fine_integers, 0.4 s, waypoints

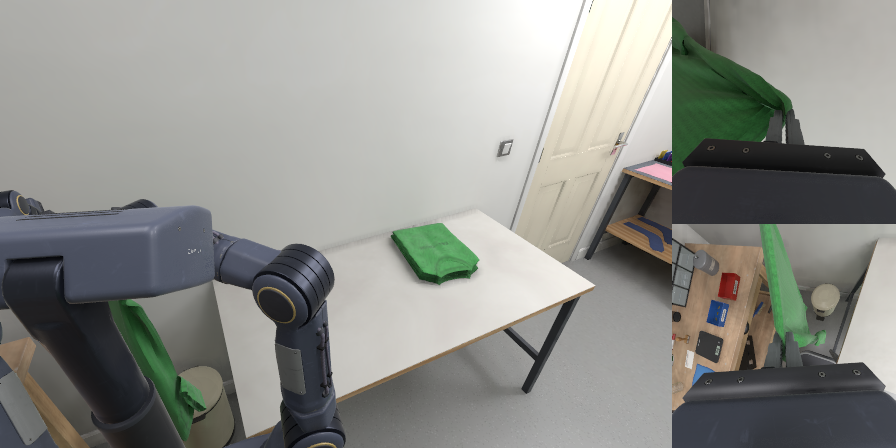R 403 93 509, 37 40 -84, 35 -90 -27, 5. L 709 266 508, 71 0 -70, 69 17 70, 5. Base. Camera -272 -107 1016, 77 -34 -55, -41 -91 -1
40322,9305,50852,-26833,-4053,-6306,473,70865,26576,50751,15801,18813,6600,463,0,0,0

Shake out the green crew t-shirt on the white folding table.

40027,9972,45135,-26251,-2707,-4580,671,72750,22763,45123,16389,18643,6669,0,1,5,0
